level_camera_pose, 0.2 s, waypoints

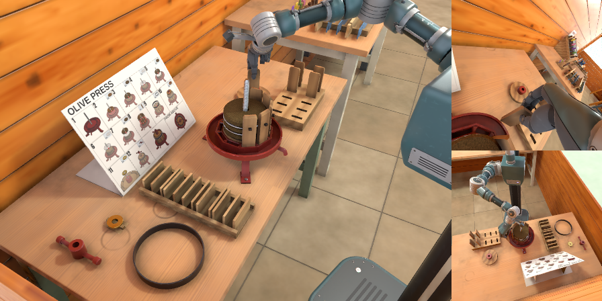R 95 611 1065, 1 100 0, -2 0 100, 6, tips 15 37 124, 24 59 125, 6 58 125, -11 43 56, -22 41 51. Base. Camera 838, 1 67 75, 100 -1 0
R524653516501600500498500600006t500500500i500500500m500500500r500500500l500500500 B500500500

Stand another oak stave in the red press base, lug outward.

R517652512501600500491500600000t502514495i498494498m500493497
